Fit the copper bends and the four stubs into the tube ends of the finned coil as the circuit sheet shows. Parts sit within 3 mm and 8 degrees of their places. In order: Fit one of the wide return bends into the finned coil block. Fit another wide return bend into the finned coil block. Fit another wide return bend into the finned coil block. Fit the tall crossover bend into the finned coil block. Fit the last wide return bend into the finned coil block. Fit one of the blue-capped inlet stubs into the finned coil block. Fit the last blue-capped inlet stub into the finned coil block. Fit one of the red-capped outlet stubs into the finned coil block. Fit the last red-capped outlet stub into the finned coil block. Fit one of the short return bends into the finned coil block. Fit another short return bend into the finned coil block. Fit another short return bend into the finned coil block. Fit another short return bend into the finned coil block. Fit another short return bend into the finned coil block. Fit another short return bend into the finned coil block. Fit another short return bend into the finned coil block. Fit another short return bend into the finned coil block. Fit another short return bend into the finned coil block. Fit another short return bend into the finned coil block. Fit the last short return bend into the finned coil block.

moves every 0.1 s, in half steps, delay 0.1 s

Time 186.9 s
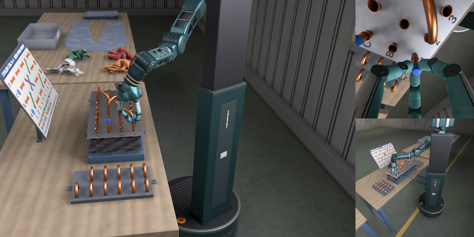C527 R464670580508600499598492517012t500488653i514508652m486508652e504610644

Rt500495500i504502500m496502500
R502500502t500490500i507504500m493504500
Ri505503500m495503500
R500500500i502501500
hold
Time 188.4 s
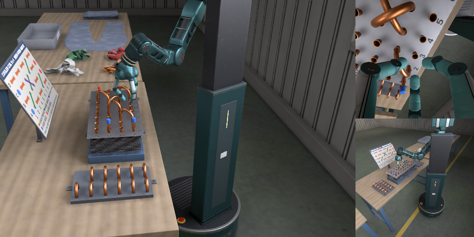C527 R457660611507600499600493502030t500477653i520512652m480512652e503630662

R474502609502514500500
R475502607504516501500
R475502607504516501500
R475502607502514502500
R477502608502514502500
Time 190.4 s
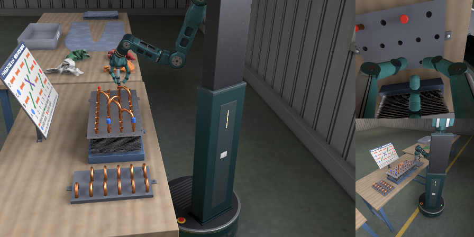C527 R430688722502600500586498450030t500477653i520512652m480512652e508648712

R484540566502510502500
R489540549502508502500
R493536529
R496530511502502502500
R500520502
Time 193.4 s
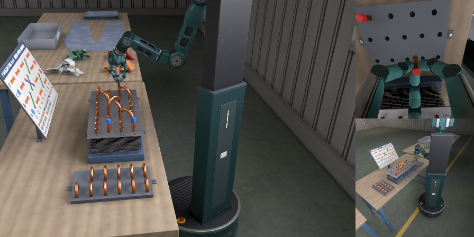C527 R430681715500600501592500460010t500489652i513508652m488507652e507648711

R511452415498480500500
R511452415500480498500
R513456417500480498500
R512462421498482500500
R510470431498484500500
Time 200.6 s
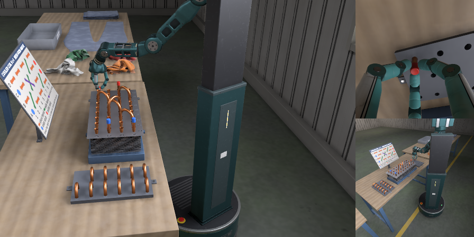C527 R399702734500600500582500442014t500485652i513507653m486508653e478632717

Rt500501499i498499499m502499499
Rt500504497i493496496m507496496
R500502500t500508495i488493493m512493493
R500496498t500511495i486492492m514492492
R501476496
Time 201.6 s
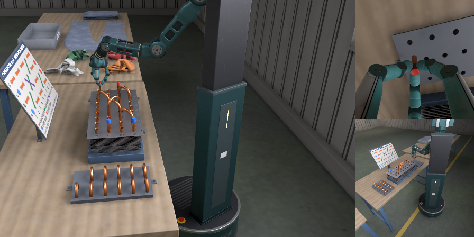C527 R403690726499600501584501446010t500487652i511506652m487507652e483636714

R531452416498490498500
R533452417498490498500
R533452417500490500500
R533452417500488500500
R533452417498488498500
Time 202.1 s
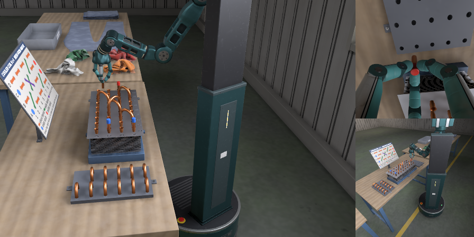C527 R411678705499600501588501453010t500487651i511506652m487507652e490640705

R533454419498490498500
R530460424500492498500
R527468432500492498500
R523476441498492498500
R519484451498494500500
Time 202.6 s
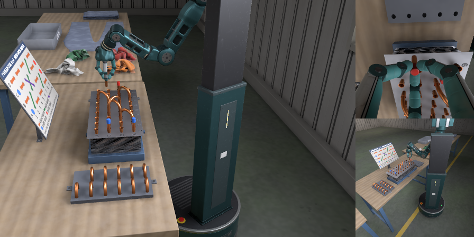C527 R421666682499600501593501462010t500487651i511506652m487507652e492640696

R515490462500496500500
R511496474
R504498487498498500500
hold
hold
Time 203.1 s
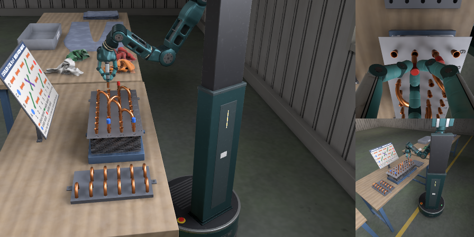C527 R424664675499600500594501465010t500487651i511506652m487507652e493639692

hold
R500506500501500496500
R502512500
R500518502500500498500
R500524502
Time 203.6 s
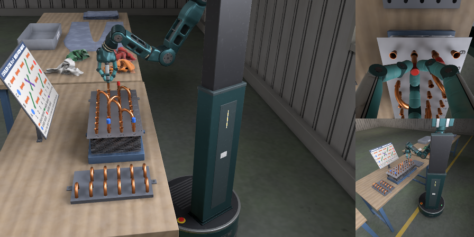C527 R424666675501600500594499465010t500487651i511506652m487507652e492639692

R500524500
R502522500
hold
R502504500
hold
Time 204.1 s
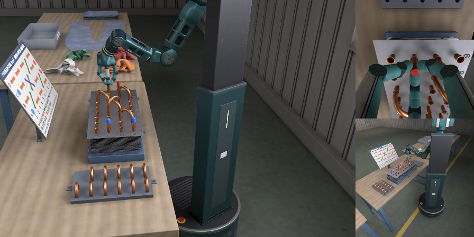C527 R424670675501600500594499465010t500487651i511506652m487507652e494640693

hold
R498500500
hold
hold
hold
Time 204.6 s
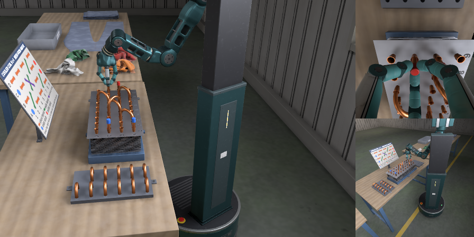C527 R424670675502600500594499465010t500487651i511506652m487507652e494640693

Rt500508497i488493493m512493493
R502502500t500503498i495497497m505497497
Rt500500499i501500500m499500500
R500504500t500499500
Rt500499500i501501500m499501500
R500502500t500498500i502501500m498501500
Rt500496500i503502500m497502500
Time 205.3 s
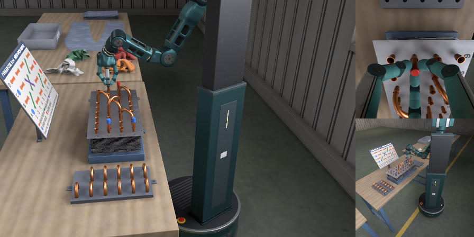C527 R424671675502600500594499465013t500486652i512507652m486508652e494640693

Rt500492500i507504500m494503500
Rt500494501m496502500
Rt500496501
R500498500m499501500
R504486503
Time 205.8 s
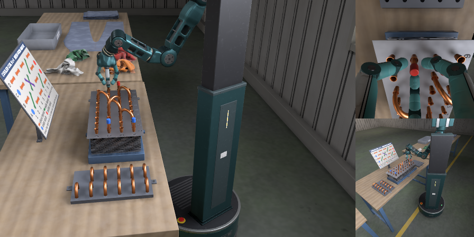C527 R424671675502600500594499465028t500478652i519511652m481511652e494641693

R506468509500502500500
R523464531500508500500
R543472555500514500500
R556482571500516498500
R559488576500516498500
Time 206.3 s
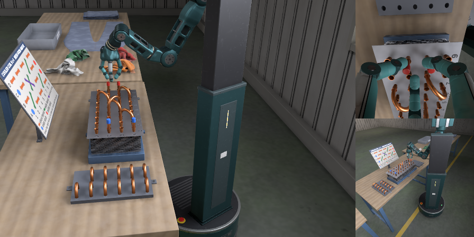C527 R429664681501600500592499460029t500477653i520512652m480512652e496642696

R555494569500514498500
R545498557500512498500
R533498543500510498500
R525498531500508498500
R513498519
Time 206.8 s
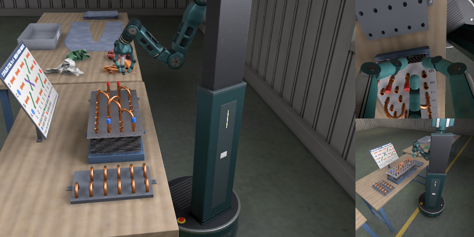C527 R442662698502600499586498449029t500477653i520512652m480512652e505647703

R505500507
hold
hold
hold
B499500503
B498500509
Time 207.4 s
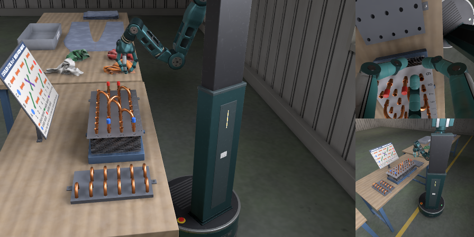C527 R443662701502600499585498448029t500477653i520512652m480512652e506647704

B497500515
R502500498 B496500520
B495500525
R500500498 B494500530
B492500534
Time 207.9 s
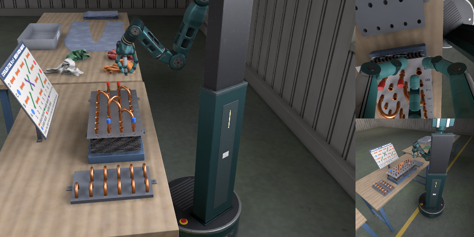C527 R445662693502600499588498453029t500477653i520512652m480512652e506647700

B491500539
B490500544
B490500549
B489499554
B488499558
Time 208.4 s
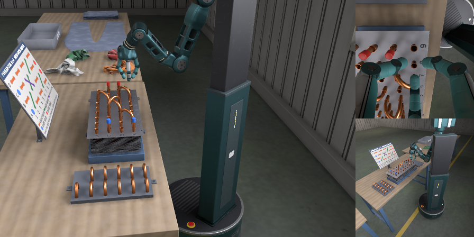C527 R450662673502600500594498467029t500477653i520512652m480512652e509647690

R500500498 B487499560
B486499564
B485499567
B484499571
B484499574
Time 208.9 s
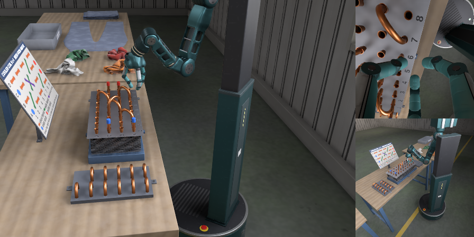C527 R461662649502600500599498488029t500477653i520512652m480512652e517647676

B484499577
B483499579
B482499580
B482499582
B482498584
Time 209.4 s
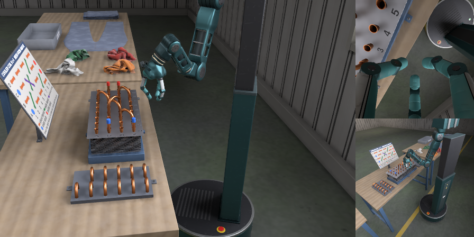C527 R488662617502600501598498520029t500477653i520512652m480512652e531647662

B482498585
B482498585
B482498584
B481498585
B481498584
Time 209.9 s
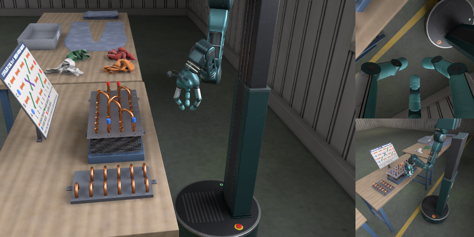C527 R520662597502600502588498547029t500477653i520512652m480512652e549647652

B482498583
B482498583
B482498581
B483498579
B484498577
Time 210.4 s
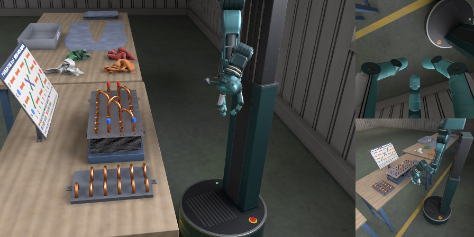C527 R564662587501600502566498575029t500477653i520512652m480512652e571647649

B484498576
B484498572
B485498569
B486498566
B487498563
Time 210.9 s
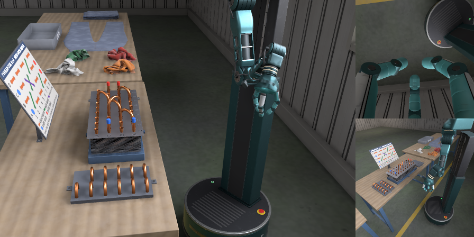C527 R600662590500600502542498591029t500477653i520512652m480512652e589647652

B487499559
B488499555
B489499552
B490499548
R498500500 B491499543
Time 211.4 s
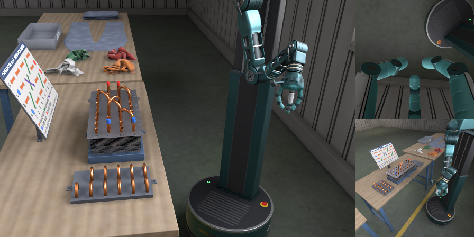C527 R627662600500600502521498598029t500477653i520512652m480512652e603647658

B492499539
B493499534
R498500500 B494499529
B496499524
B497499519
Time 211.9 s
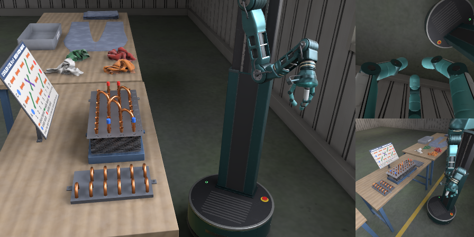C527 R643662609499600502507498600029t500477653i520512652m480512652e611647663

B498499514
B498499508
R498500500 B500499503
B505499501
B513499500
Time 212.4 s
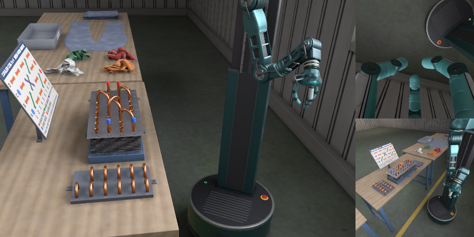C527 R647662612499600502503498600029t500477653i520512652m480512652e613647664

B522499503
B530499506
B537500509
B543500509
B550500508
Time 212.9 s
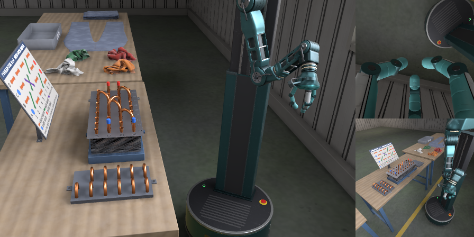C527 R641662602499600502505498600029t500477653i520512652m480512652e607647652

B555501507
B560501506
B564501504
B567502503
B569502503
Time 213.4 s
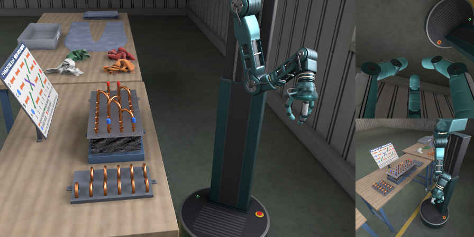C527 R630662575499600502505498600029t500477653i520512652m480512652e595647623

B571502500
B570502498
B569502497
B568501496
B565501495
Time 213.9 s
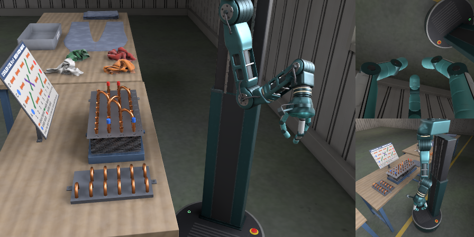C527 R615662539500600502505498600029t500477653i520512652m480512652e581647588

B561501496
B557501496
B552501496
B545501496
B538501496
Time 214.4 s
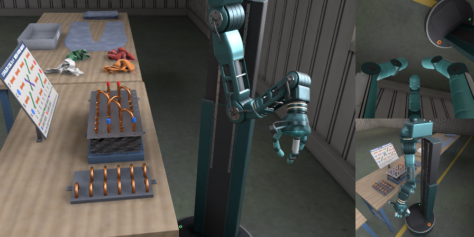C527 R600662505500600502506498600029t500477653i520512652m480512652e568647558

B531501496
B524501496
B516501497
hold
hold
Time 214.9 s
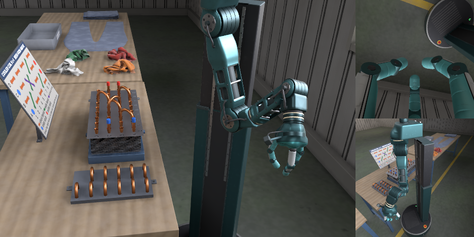C527 R594662490500600502506498600029t500477653i520512652m480512652e561647543

hold
hold
hold
hold
hold
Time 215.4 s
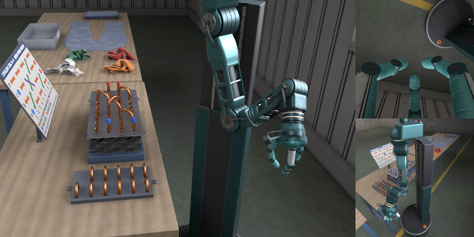C527 R593662490500600502507498600029t500477653i520512652m480512652e561647543

hold
hold
R478506508498514500500 B500500500
R451512513496528499500
R425518521496540499500
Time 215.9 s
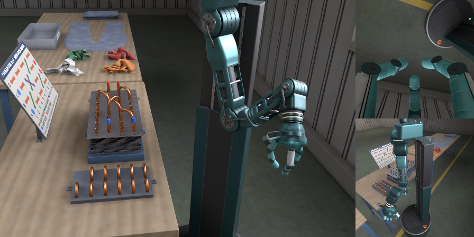C527 R592663491500600502510498599029t500477653i520512652m480512652e560648544

R408522524494550499500
R400526527494556499500
R399526529494556499500
R401526529494556499500
R401526529494558499500
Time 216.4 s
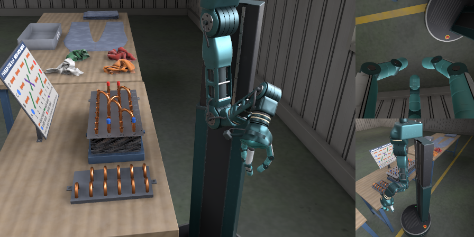C527 R567669497502600496554502584029t500477653i520512652m480512652e547652557

R399526529494558497500
R399526529494558497500
R399526529495556495500
R400526527495556495500
R400526527495556495500
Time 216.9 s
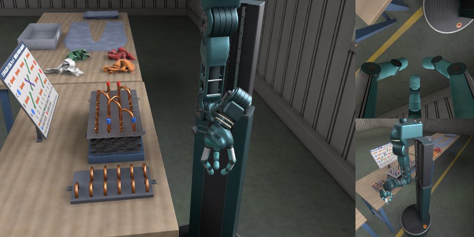C527 R543675504502600491587503548029t500477653i520512652m480512652e539652573

R399526529495556495500
R399526529495558493500
R400526527495558493500
R398526524496556491500
R400526527496554491500
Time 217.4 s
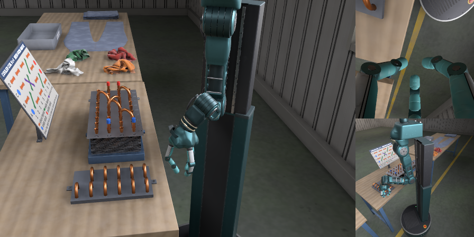C527 R515682511503599484600496496029t500477653i520512652m480512652e546651578

R404524525496552491500
R413522521496548491500
R425520519497540493500
R438516515499534494500
R455516510499524496500
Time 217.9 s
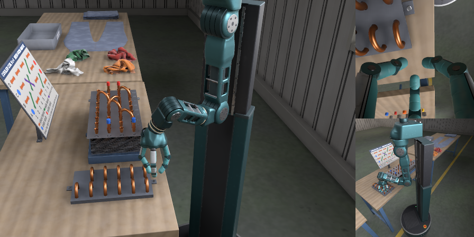C527 R490689517504597478586485451029t500477653i520512652m480512652e544652567

R470514507498516498500
R485508503500508498500
R496502501
hold
hold
